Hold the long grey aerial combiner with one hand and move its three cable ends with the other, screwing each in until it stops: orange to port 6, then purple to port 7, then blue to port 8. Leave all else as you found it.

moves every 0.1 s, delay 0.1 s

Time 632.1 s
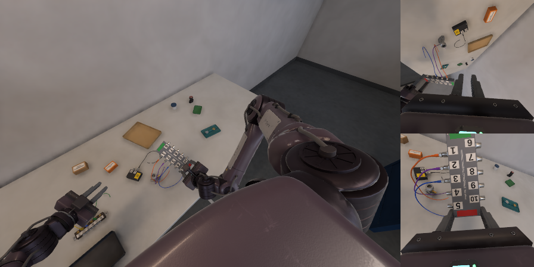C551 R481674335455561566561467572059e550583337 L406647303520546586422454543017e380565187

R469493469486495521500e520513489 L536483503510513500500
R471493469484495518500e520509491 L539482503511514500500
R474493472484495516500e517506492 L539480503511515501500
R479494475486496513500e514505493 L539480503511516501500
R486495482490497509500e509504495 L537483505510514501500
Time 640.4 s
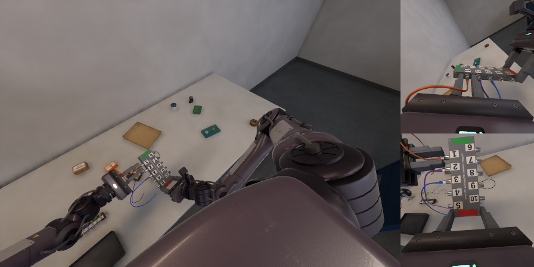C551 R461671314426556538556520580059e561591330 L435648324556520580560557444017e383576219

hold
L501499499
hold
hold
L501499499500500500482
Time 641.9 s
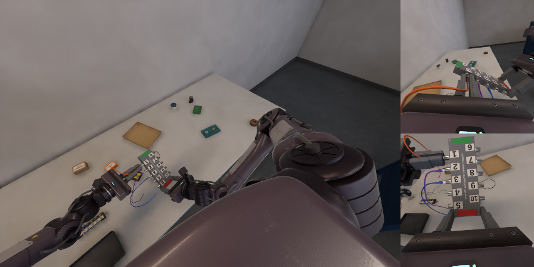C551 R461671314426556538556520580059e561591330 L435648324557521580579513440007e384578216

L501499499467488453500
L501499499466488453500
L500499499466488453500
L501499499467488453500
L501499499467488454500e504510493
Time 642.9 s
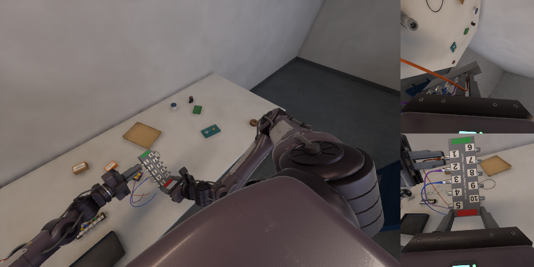C551 R461671314426555538556521580059e561591330 L435648324557520580468416544007e387590204

L501499499466488454500
L500498499466488453500
L500499499467488453500
L501499499467488453500
L501499499467488453500e508510497
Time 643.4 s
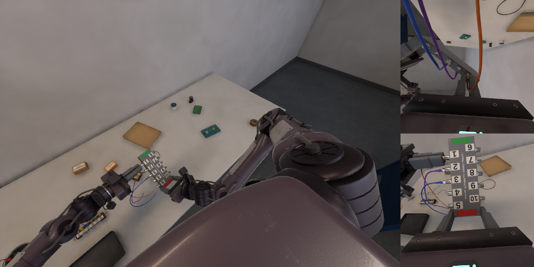C551 R461670314426555538556520580059e561591330 L435648324557521580418509556007e391596200

L500499499467488453500
L500499499467488453500
L500499499467488453500
L500498499466488453500
L500499499466488453500e510511499
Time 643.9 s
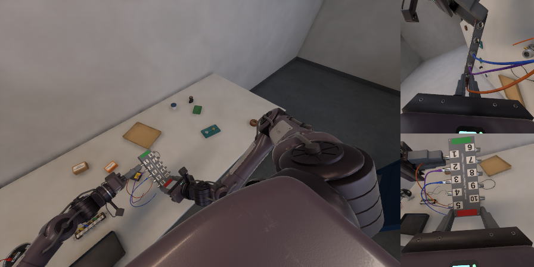C551 R461671314426556538556520580059e561591330 L435649324557521580461592504007e396603197

L501499500467488453500
L500499500467488453500
L500498499467488454500
L500499499469488457500e521517501
L501499499481493473500
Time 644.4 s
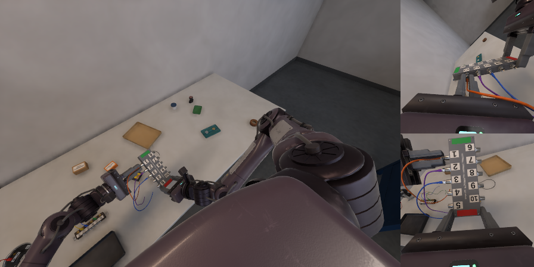C551 R461670314426556538556520580059e561591330 L435648324557521580547571448007e403609195

L501499499494497490500
hold
hold
hold
L500499499
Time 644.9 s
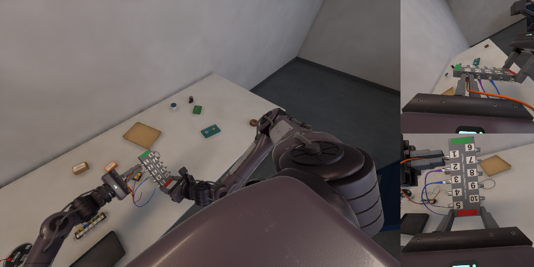C551 R461671314426556538556520580059e561591330 L435649324557520580560556443007e408613195

hold
hold
hold
L500499499500500501510
L500499499500500500507
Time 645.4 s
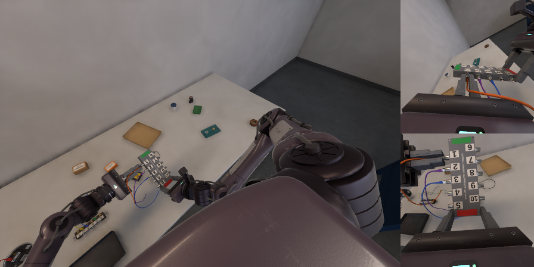C551 R461671314426556538556520580059e561591330 L435649324557520580560556443007e408613195

L500499499500500500500
hold
hold
hold
L501499499507502509500
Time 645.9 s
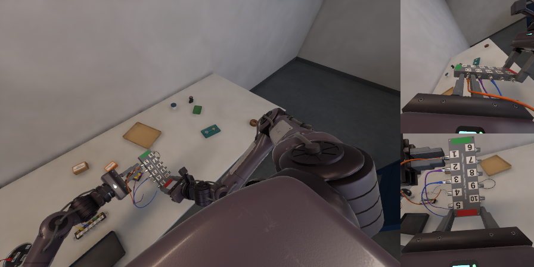C551 R461671314426556538556520580059e561591330 L435649324557521580560556443014e407613195

L501499499520507528500
L501499499530511542500
L501499498533512546500
L501499498533512546500
L501500499534512547500
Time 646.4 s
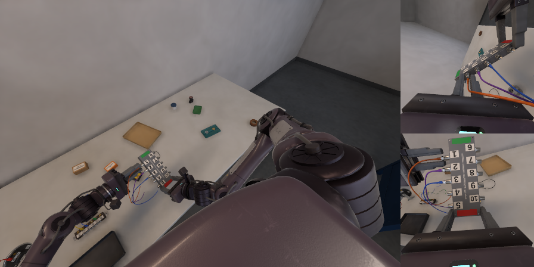C551 R461671314426556538556520580059e561591330 L435648324557521580502597474014e403609195

L501499499534512547500
L500499498534512547500
L501499499534512547500e487486506
L501499499534512547500
L500499499534512547500
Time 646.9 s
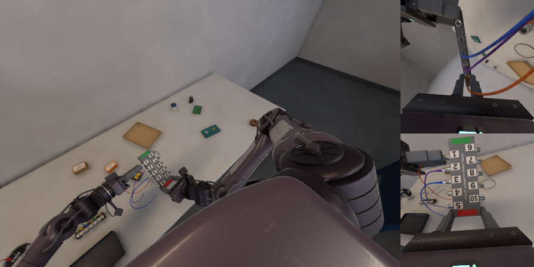C551 R461671314426556538556520580059e561591330 L435649324557520580427556538014e396602197

L500500498533511547500
L501500499533511547500
L501499499534512547500
R501498499 L500499499534512547500e491488510
L500499499533512547500
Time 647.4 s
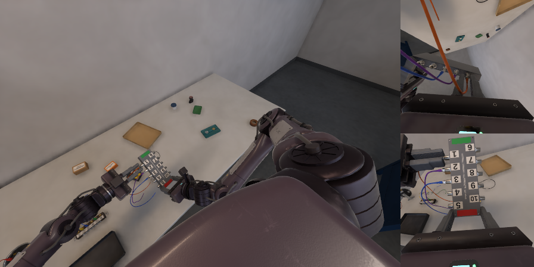C551 R461671314426556538556520580059e561591330 L435649324557520580435452559014e391596200

L501499499534512547500
L501499499534512547500
L501499499534512547500
L501499499534512546500
L501500498534512546500e495489512
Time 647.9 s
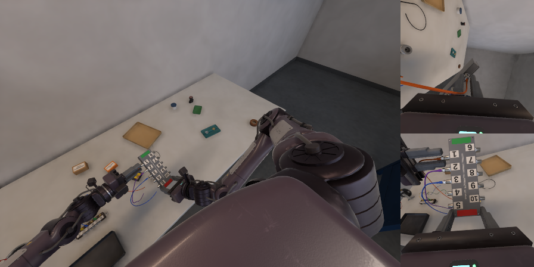C551 R462671314426556538556520580059e561591330 L435648324557520580517402513014e387590204

L501500499533512547500
L501499499534512547500
L501499499534512547500
L500499499534511547500
L501499499534512547500
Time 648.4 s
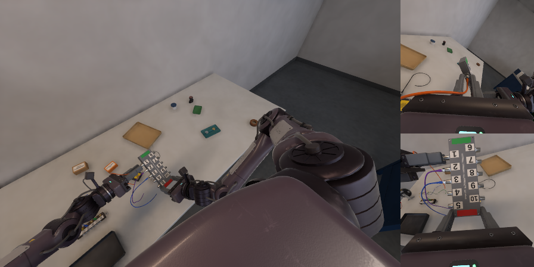C551 R462671314426556538556520580059e561591330 L435648324557520580580463453014e385584209

L501499499534512547500e498489517
L501499499534512547500
L501499499527510538500
L501499499513505519500
hold
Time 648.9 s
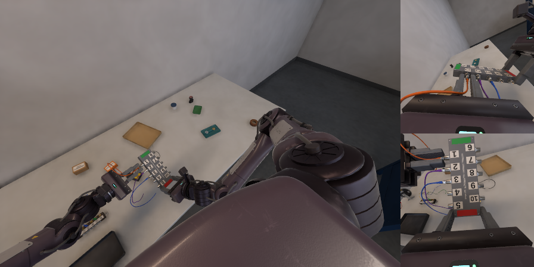C551 R462671314426556538556520580059e561591330 L435648324557520580561555443014e383578216

L501500498500500500500
hold
hold
hold
hold
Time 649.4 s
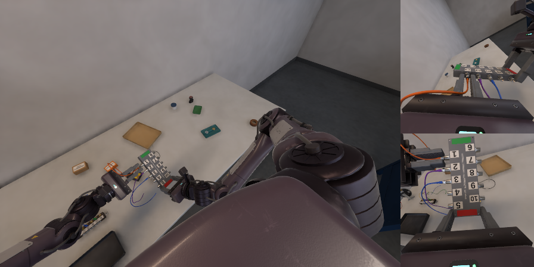C551 R462671314426556538556520580059e562591330 L435648324556521580560556443014e383578216

hold
hold
L501499498500500500486
hold
L500499499
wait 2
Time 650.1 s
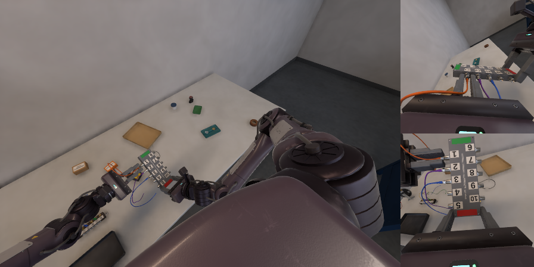C551 R462671314426556538556520580059e561591330 L435648324557521580560556443014e383578216

hold
L501499499494498491500
L501499499481493473500
L500499498471489459500
L500499498467488454500
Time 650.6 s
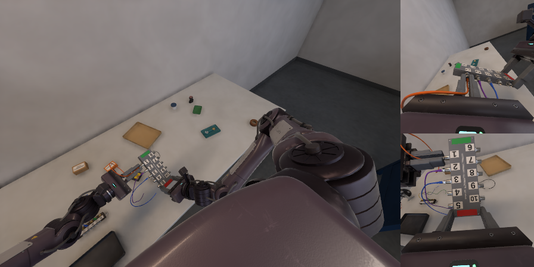C551 R462671314426556538556520580059e561591330 L435648324557521580572536440007e384580214

L501499499467488453500
L501499499466488453500e503510492
L501499499466488453500
L501499499467488453500
L500499499467488453500
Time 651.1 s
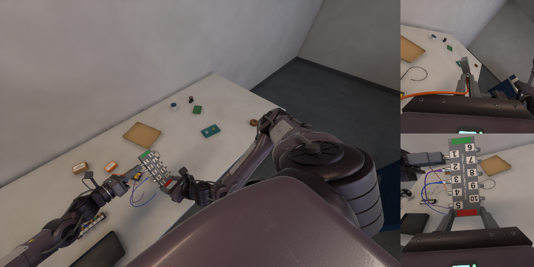C551 R462670314426556538556520580059e562591330 L435648324557521580568434469007e385585208

L500499499466488453500
L500499499466488453500e505509495
L501499499467488454500
L501499499467488454500
L501499499466488453500
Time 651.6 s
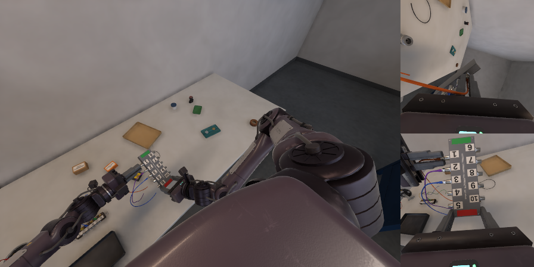C551 R461670314426556538556520580059e561591330 L435648324557520580488406532007e388591203

L501499499466488453500
L501499499467488453500
L501499499467488453500e507509497
L500499499467488453500
L500499499466489453500
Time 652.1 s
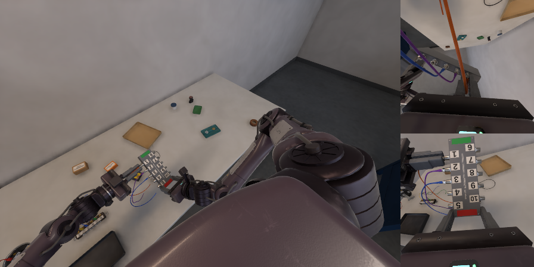C551 R462671314426556538556520580059e561591330 L435648324556520580421485559007e392597199

L500499499466489453500
L501499499467488454500
L501499499467488454500
L501499499467488453500e510511499
L501499499466488453500
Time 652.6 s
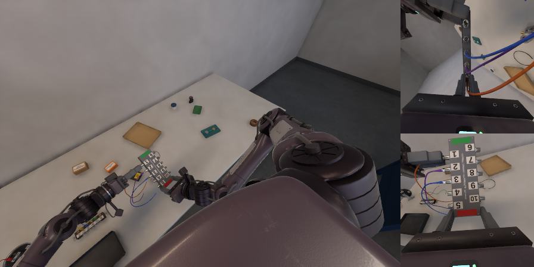C551 R462671314426556538556520580059e561591330 L435649323557521580444580519007e398604196

L500499499466488453500
L500499499467488453500
L501499499467488454500
L501498500467488454500
L501499499473490462500e518514503
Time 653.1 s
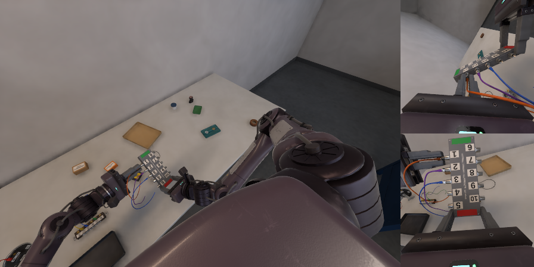C551 R461670314426556538556520580059e561591330 L435648324557521580530585457007e405611195

L500499499486495480500
hold
hold
hold
hold
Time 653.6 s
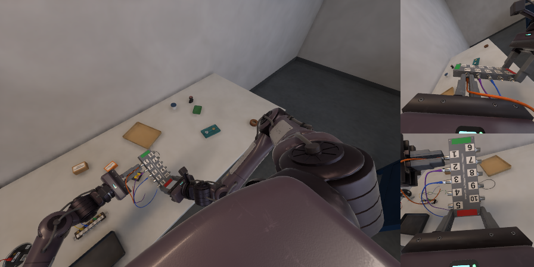C551 R461670314426556538556520580059e561591330 L435648324557520580560556443007e410614196

hold
hold
L501499499500499500510
L500499499500499500507
hold
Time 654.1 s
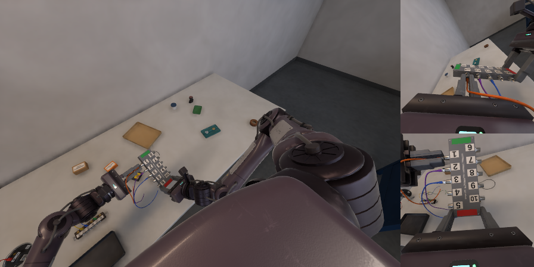C551 R461670314426556538556521580059e561591330 L435648324557521580560556443007e410614195

hold
L501500499508503511500
L501500499522508530500
L501499499531511543500
L501499498533512546500
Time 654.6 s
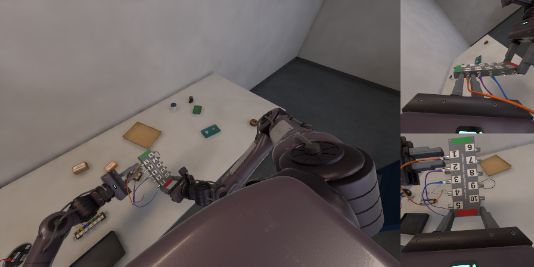C551 R461671314426556538556520580059e561591330 L435648324557520580543575450014e408613195

L501499498533512547500
L500499498534512547500
L501499499534512547500e485486504
L501499499534512547500
L500499499534512547500
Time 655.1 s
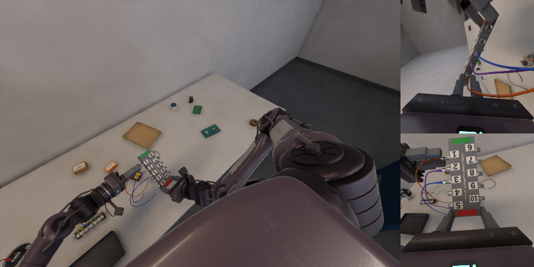C551 R461671314426556538556520580059e561591330 L435648324557520580456589509014e400606196

L501499498534512547500
L501499498534512547500
L501500499533511547500
L500500499533511547500e489487508
L501499499534512547500
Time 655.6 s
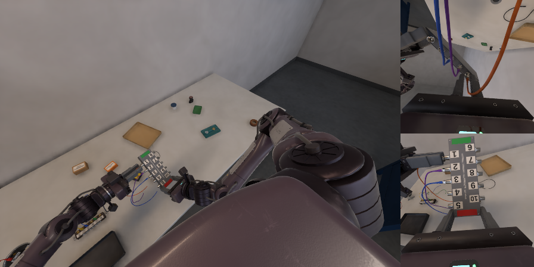C551 R462671314426556538556520580059e561591330 L435648324557520580418502557014e394600198

L500499499534512547500
L500500499533512546500
L501499499533512547500
L501499498534512547500
L501499498534512547500e493488510
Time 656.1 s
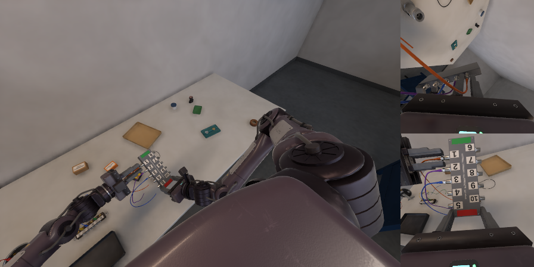C551 R462671314426556538556520580059e561591330 L435648324557521580473413542014e389594201

L501499499534512547500
L501499499534512546500
L501500499534512546500
L501499499534512547500
L501499499534512547500
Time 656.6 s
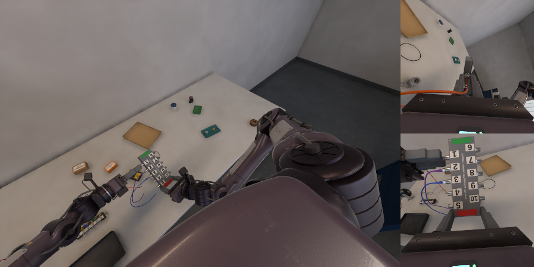C551 R462671314426556538556520580059e561591330 L435649323557520580558422478014e386588206

L501499499533512547500e496488514
L500499499534511547500
L500499499534512547500
L501500499533512547500
L501499499526509536500
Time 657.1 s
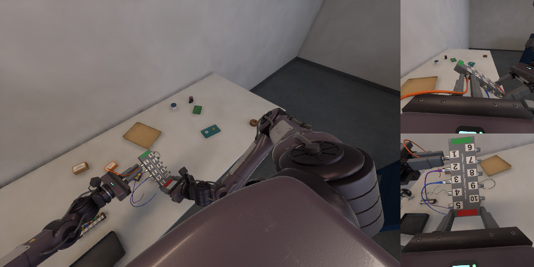C551 R462671314426556538556520580059e561591330 L435649323556521580578519440014e384582211

L501499498513505517500
hold
L501499499500500500500
hold
hold
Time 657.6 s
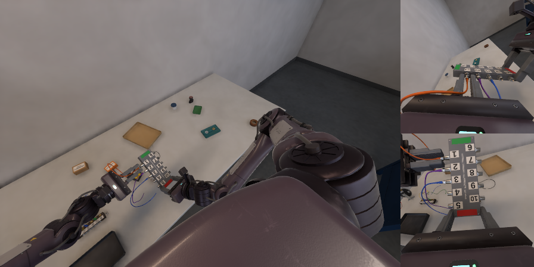C551 R462671314426556538556520580059e561591330 L435649323557520580560557443014e384580214

hold
hold
hold
hold
hold
